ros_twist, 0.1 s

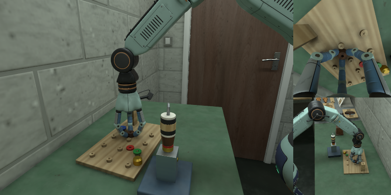R 507 219 888, -1 -1 -100, -65 76 0, 21, tips 0 -18 147, 16 10 146, -16 10 147. Base. Camera 133 633 1190, 56 -77 -30, -82 -58 -2

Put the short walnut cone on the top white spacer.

twist: {linear: {x: 0.004, y: -0.003, z: 0.010}, angular: {x: 0.00, y: 0.00, z: 0.00}}
gripper: {position: 0.007}
thumb: {thumb_x: 0.000, thumb_y: 0.000, thumb_z: 0.000}
index: {index_x: 0.000, index_y: 0.000, index_z: 0.000}
middle: {middle_x: 0.000, middle_y: 0.000, middle_z: 0.000}
cmd_vel: {linear: {x: 0.000, y: 0.000}, angular: {z: 0.00}}
